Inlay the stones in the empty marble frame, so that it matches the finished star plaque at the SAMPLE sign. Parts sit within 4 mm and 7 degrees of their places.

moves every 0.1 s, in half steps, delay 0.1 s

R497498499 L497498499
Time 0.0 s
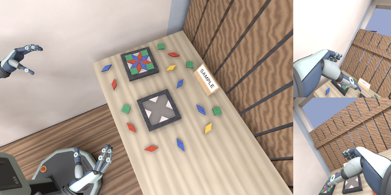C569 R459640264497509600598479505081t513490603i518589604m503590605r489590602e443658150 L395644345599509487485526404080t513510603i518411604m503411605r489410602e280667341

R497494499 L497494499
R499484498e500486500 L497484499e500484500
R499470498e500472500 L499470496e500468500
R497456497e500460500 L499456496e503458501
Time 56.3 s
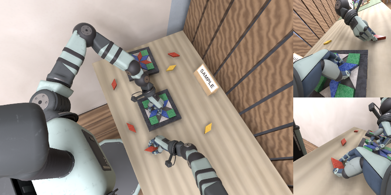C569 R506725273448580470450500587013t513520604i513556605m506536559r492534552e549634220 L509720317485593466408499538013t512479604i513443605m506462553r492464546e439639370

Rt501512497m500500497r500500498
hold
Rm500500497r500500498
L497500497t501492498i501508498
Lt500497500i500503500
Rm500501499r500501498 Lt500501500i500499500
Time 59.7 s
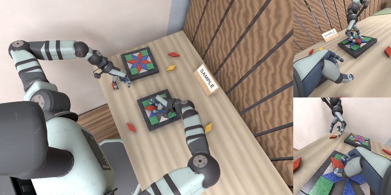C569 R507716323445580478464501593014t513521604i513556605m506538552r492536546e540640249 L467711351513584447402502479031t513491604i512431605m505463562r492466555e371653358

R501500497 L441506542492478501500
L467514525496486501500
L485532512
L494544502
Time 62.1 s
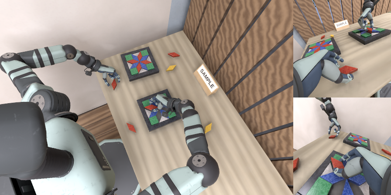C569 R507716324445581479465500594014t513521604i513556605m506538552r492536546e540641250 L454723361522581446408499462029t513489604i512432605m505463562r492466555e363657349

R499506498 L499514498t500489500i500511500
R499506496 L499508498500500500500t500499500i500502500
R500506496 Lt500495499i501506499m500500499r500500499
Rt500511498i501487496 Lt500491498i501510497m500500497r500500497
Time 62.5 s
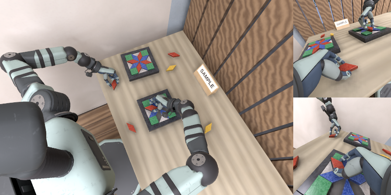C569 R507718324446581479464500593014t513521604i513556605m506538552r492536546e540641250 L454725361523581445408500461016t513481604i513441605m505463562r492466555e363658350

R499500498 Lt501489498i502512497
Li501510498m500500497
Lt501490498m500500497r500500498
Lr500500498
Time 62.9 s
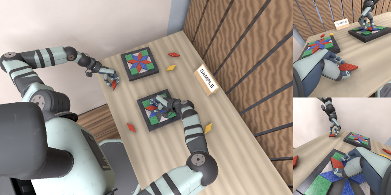C569 R507718324446581479464500593014t513520605i512555605m506538552r492536546e539642250 L454725361523581445408499461013t513479604i513444605m505463559r492466552e364658350

Lm500500497r500500498
Lr500500498
hold
Lm500500498r500500498
hold
Rt501509498i502491497
Rt500503499i500497499 Lm500499499r500499499
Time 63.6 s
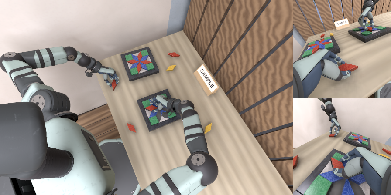C569 R507718324446581479464500593014t513520605i512555605m506538552r492536546e539642250 L454725361523581445408499461013t513479604i513444605m505463554r492466549e364658350

R499500496t500499500i500501500
hold
Rt500499500i500501500
Rt500499500 Lm500500499r500499499
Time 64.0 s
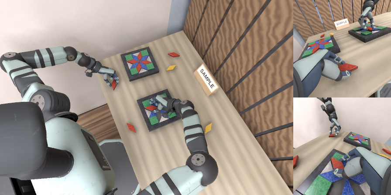C569 R507718324446581479464500593016t513519604i512557605m506538552r492536546e539642250 L454725361523581445408499461013t513479604i513444605m505462553r492465548e364658350

Rt500496500i500503500
Rt500494500i500505500
Rt500494500i500505500
Rt499495500i500504500
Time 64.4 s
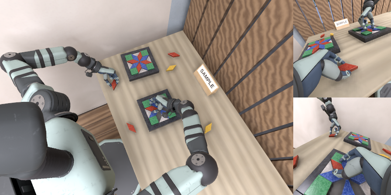C569 R507718324446581479464500593020t513516604i512559605m506538552r492536546e539642250 L454725361523581445408499461013t513479604i513444605m505462552r492464547e364658350

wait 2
Ri500499500
hold
R499498498t499500500
R496494501503500501500i500499500
R493490505505500502500
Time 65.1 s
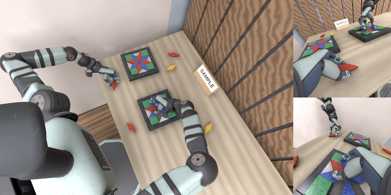C569 R507718324446581479464500593025t513512604i512562605m506538552r492536546e539642250 L454725361523581445408499461013t513479604i513444605m505462552r492464547e364658350

R488492509508500503500t500502500i500501500m500499503r500499503
R485496512508500503500t500503500m500499505r500499504
R487500511507500502500t500503500r500500505
R493502505m499500505r500499505
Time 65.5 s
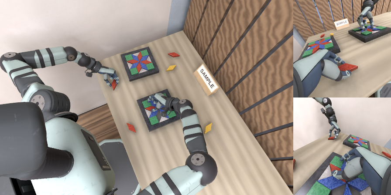C569 R505717326444581483464495593023t513514604i512562605m506537556r492535549e539643250 L454725361523581445408499461013t513479604i513444605m505462552r492464547e364658350

R497506499t500502500m499500505r500499504
R499506498r500499504
R499504498m500500502
Rm500500501
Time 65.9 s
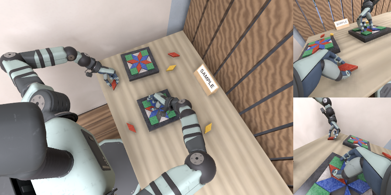C569 R504718327444581483464494593022t514515604i513563605m505537561r492534555e539644251 L454725361523581445408499461013t513479604i513444605m505462552r492464547e364658350

hold
hold
R491488488501506502500t498497500i500504500m500500501e512498481 L505482496
R484476480500512500500t497493500i500507500 L515464490
R476478466500522500500t499493500i500506500 L537444480
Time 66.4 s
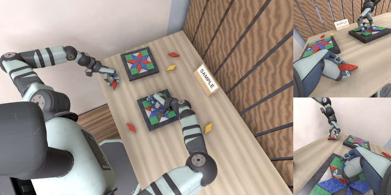C569 R503717326443581485467494594024t513514604i513565605m505537562r492534555e540644250 L455723361523581445408499461013t513479604i513444605m505462552r492464547e363658350

R468490454498530501500t500496500 L561434468
R462498446496536501500 L581448459
R460500445496538501500 L592472455
R458500445496538501500 L596490455
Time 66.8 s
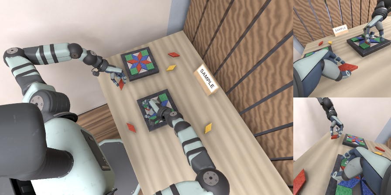C569 R496715318441581496488496599032t512509605i513569605m505537562r492534555e545640239 L468713354522581446408499461013t513479604i513444605m505462552r492464547e368656354

R456500446496538501500 L598496454
R458500445498538501500 L596498453
R457500443497538499500e510516469 L597498451
R459508447496536500500 L597498452502500499500
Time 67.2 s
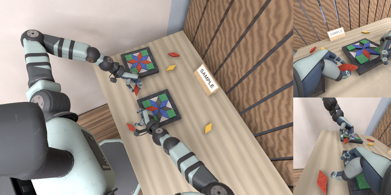C569 R488715307441580511516498599032t512509605i513569605m505537562r492534555e548639230 L489712345522581446408499461013t513479604i513444605m505462552r492464547e387646368

R465520453498532501500 L596500453
R475530467498522501500 L592510455
R484532480498514501500 L584520457499500498500
R492522490 L561520468
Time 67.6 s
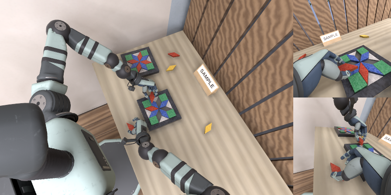C569 R481719299444580521535501594032t512509605i513569605m505537562r492534556e549647227 L508714336522581446408499462013t513479604i513444605m505462552r492464547e414639374

L538512481
L515504490
hold
hold
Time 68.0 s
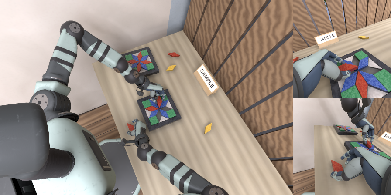C569 R481721299444580521537501593032t512509605i513569605m505537562r492534556e549650227 L516716332522581446408500462013t513479604i513444605m505462552r492464547e427640373

hold
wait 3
L498498501
hold
hold
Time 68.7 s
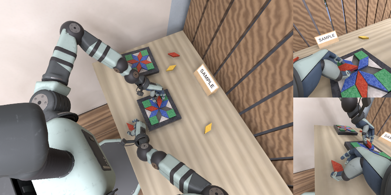C569 R481721299444580521537501593032t512509605i513569605m505537562r492534556e549650227 L516716333522581446408500462013t513479604i513444605m505462552r492464547e427640373

hold
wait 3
R499508496t500505500i500496500 L497500497
R499516496501502497500t500508500i500493500 L496502495
R499518498t500511500i500490500 L497506497
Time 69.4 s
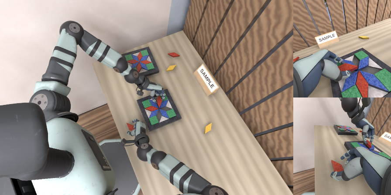C569 R481722299444580521537501593031t512510605i513569605m505537562r492534555e549651227 L516716333522581446408500462013t513479604i513444605m505462552r492464547e426640373

R499516498t500511500i500489500 L499508496
Rt500502500i500497500 L499508498
Rt501506499i501493499m500500498r500500498 L499506498e504508500
Rt501510497i501490497m500500497 Le498510501
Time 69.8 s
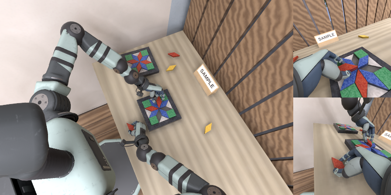C569 R481725299445581522538500593015t512520605i513559605m505537562r492534556e548654227 L515718333522581446408500462013t513479604i513444605m505462552r492464547e427641373

Rt501512497i501488497r500500497
Rm500500497
Rr500500498
R499500498m500500497r500500498
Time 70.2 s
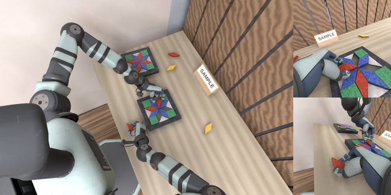C569 R481725298446581522538500593013t513522604i513557605m505537559r492534553e549654227 L515718333522581446408500462013t513479604i513444605m505462552r492464547e426642373

Rr500500498
hold
Rm500500498r500500498
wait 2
Rm500500498r500501498 Lt501495499i501505499
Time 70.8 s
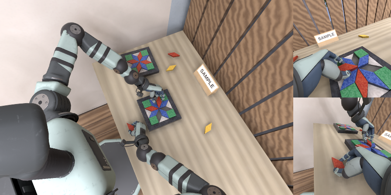C569 R481725299445581522538500593013t513522604i512557605m505537555r492534549e548654227 L515718333522581446408500462013t513479604i513444605m505462552r492464547e426642373

L499500498t501500500i500501500
Lt500501500i500499500
hold
Rm500501499r499501499 Lt500501500i500499500
Lt500501500i500499500
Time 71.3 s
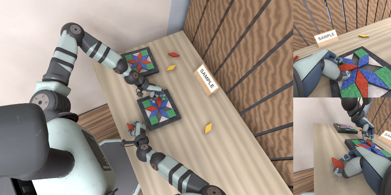C569 R481725299446581522538500593013t513522604i512557605m505537553r492535547e548654227 L516719333522581446408500462016t513480604i513442605m505462552r492464547e426642373

Lt499504500i500496500
Lt499504500
Lt499504500i500496500
Lt499504500i500499500
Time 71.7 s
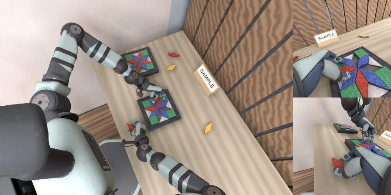C569 R481725299445581522538500593013t513522604i512557605m505538552r491536547e548654227 L516719333522581446408500462020t513483604i513439605m505462552r492464547e427642373

hold
Li500501500
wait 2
L500496500502500499500
L503492503
L509490507502500495500t500499500i500499500m500500501r500500501
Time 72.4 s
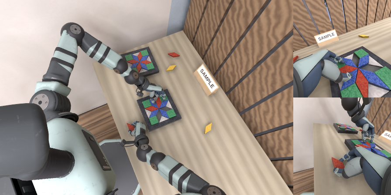C569 R481725299445581522538500593013t513522604i512557605m505538552r491536547e548654227 L516718333522581446408500462022t512486604i513439605m505462552r492464547e427642373

L515492511503500492500t500498500m500501505r500501504
L512498510503500492500
Rt500510498 L508502505m500500505r500501505
L505504502501500497500m500500505r500501505
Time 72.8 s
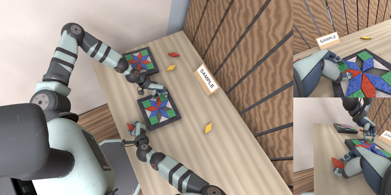C569 R481725299446581522538500593013t513522604i512557605m505538552r491536547e548654227 L518718335526581448408505462021t513484604i513438605m505463557r492465550e427642373

L502506499m500500505
L499506498
Lr500500501
hold
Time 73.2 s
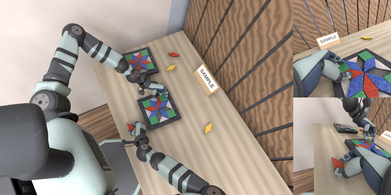C569 R481725299446581522538500593013t512522604i512557605m505538552r491536547e548654227 L519718336527581448408506462021t513484604i513438605m505463562r492466555e427643373

hold
R504484499501502502500 L502478510500498500500t499504501i500496500
R509466501500506500500 L506456528500494500500t499508501i500493500
R520446507500514500500 L514458554497486499500t499507500
R530436510500522500500 L520480580497480499500t500504500
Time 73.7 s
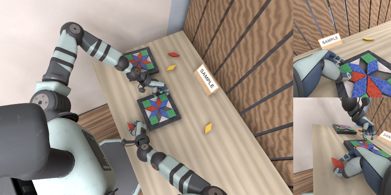C569 R482722299446581523540500592013t512521604i512557605m505538552r491536547e549651227 L520714339527581448408505460026t513487605i513434605m505463562r492466555e426640373

R542450516500530500500e498444501 L525492600496478500500
R548474518500536500500 L530496606496478500500
R552490519500538500500 L530500606496476500500
R555496520500538500500 L530500608496474500500t500499500
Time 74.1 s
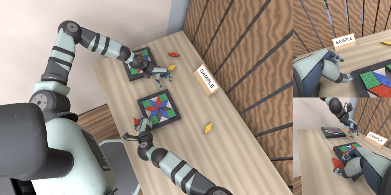C569 R490713303451581534557501582013t512521604i512557605m505538552r491536547e549640227 L525712359535579451416504447032t512491605i513431605m505463562r492466555e426639373

R553498521500536500500 L528498607496476500500
R550498520499536498500 L527496605497476499500e530520495
R550500520499538498500 L528498607497474499500
R550500520500538500500 L527500605496476500500
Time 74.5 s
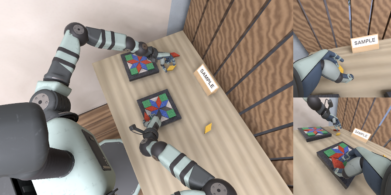C569 R502712308462581545577501564013t512521604i512557605m505538552r491536547e546634234 L532712382544578455426502432031t513491605i513431605m505463562r492466555e431642373

R548510518500536500500e482502543 L528498603496476500500
R544518515502532499500e487518539 L525498595497478499500
R534520511500526500500e489522534 L519504574499482498500
R521512505500516500500 L512510549499486498500
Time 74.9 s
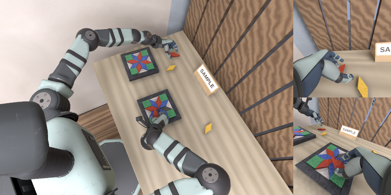C569 R513714312475581553591500542013t512521604i512557605m505538552r491536547e543634243 L538712404551576460439500421031t513491605i513431605m505463562r492466555e441647370

R507504502500508500500 L504526522
L500542504
L499542496
L499530496
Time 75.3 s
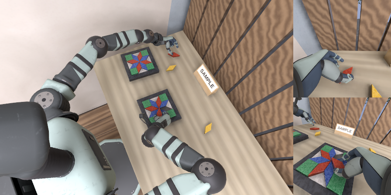C569 R516716314479581555594500535013t512521604i512557605m505538552r491536547e542636245 L540718412554575463444500417031t513491605i513431605m505463562r492466555e448655367

L499512496
hold
hold
hold
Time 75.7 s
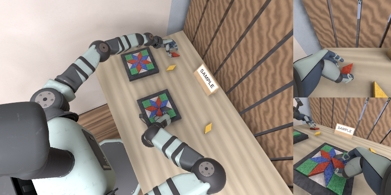C569 R516716314479581555594500535013t512521604i512557605m505538552r491536547e541636246 L541722411554575463444500417031t513491605i513431605m505463562r492466555e449658365

hold
hold
hold
hold
L498496494
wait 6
R499500496502502499500 L498506494t500497500i500503500
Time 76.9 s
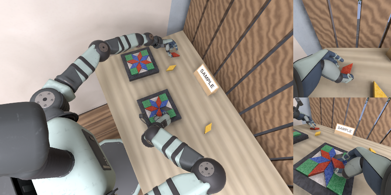C569 R516716314479581555594500535013t512521604i512557605m505538552r491536547e541636245 L540722411554575463444500417031t513491605i513431605m505463562r492466555e449658366

R499502496 L498514494t500494500i500507500
R499504496 L498516494t500491500i500510500
R499506496 L498512494t500489500i500511500
R499506496 L496506495500498500500t500499500i500502500
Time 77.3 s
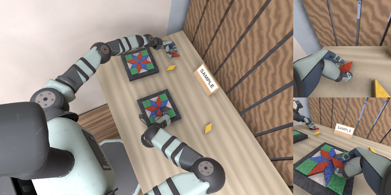C569 R516717313480581555594500534013t512521604i512557605m505538552r491536547e541637246 L540725411554576463444500417020t513484605i513438605m505463562r492466555e450660365

R497504497 Lt500494499i500507499m500500499r500500499
Lt501490497i501511497m500500497r500500497
L499496496t501487497i501513497
Lm500500497
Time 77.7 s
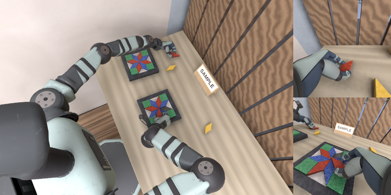C569 R516718313480581556594500534013t512522604i512557605m505538552r491536547e541637246 L540726411555575463444500417013t513479604i513443605m505463560r492466553e450661365

Lm500500497r500500498
Lr500500498
Lm500500497r500500498
hold
Lm500500498r500500498
Lm500500498
hold
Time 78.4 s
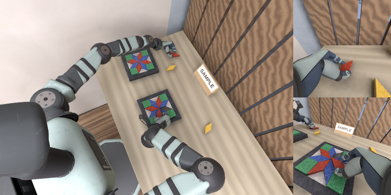C569 R516718313480581556594500534013t512522604i512557605m505538552r491536547e541637246 L540726411554575463444500417013t513479604i512444605m505463555r492466549e450661364

R499500498t500508498i501492498 Lm500499498r500499498
Rt500503500i500497500
Rt500499500i500501500
hold
Rt500499500 Lr499499500
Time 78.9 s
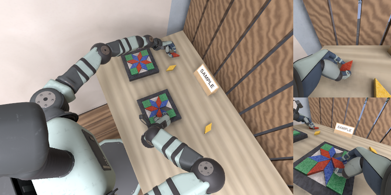C569 R516718313480581556594500534014t512521604i512558605m505538552r491536547e542637246 L540725411555575464444500417013t513479604i512444605m505462553r492465547e450661364

Rt499498500i500501500
Rt499496500i500503500
Rt499495500
R497500497
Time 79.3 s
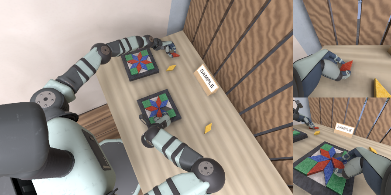C569 R516718313480581556594500534016t512520604i512560605m505538552r491536547e542637246 L540725411555575463444500417013t513479604i512444605m505462553r491464547e450661364

Rt499495500i500499500
R497500497i500499500
hold
hold
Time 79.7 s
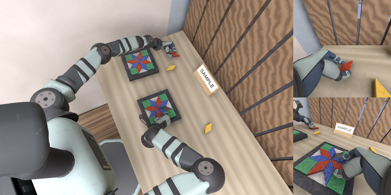C569 R516718313480581556594500534020t513517604i512561605m505538552r491536547e542637246 L540725411554575463444500417013t513479604i512444605m505462553r491464547e450661364

hold
R497498497
R493494494499500503500
R488492492t498498501
R484490487500502504500t499499500m500499502r500499502 Lt500489497
R481494484498502507500t500501500i500501500m500499506r500499504
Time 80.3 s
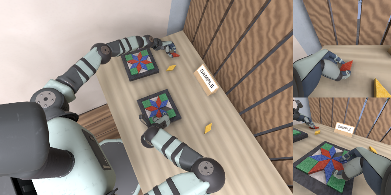C569 R515718313479581555594501534022t512515604i512561605m505538552r491536547e541637246 L540726411555575463444500417013t513479604i512444605m505462553r491464547e450661364

R484498487498500507500t501502500m500498506r501499504
R488504492m500499506r501499505
R493506494t501501500m500500505r500499504
R496506495r500499504
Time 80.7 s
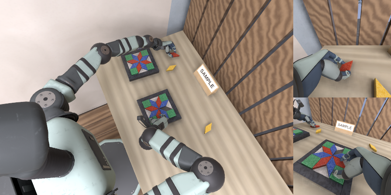C569 R512717311476580554594505534020t512516604i512562605m505536559r492535551e541637246 L540725411555575463444500417013t512479604i512444605m505462553r491464547e450661365

R499504496
R499504496498500501500i500501500
hold
Ri500502501
